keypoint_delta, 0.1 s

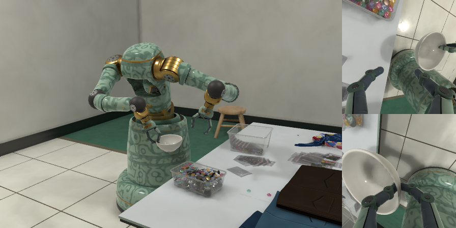R -62 428 1264, 42 91 0, -89 41 21, 0, tips 0 -4 95, 0 4 94. L 104 361 1214, -35 93 14, -86 -37 35, 41, tips 0 26 96, 0 -26 97. Camera 526, 0 24 97, 100 1 0

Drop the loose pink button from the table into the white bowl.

R500500500500499500500499500t500529470i500465459 L500500500491497503508504496t500507501i500493501
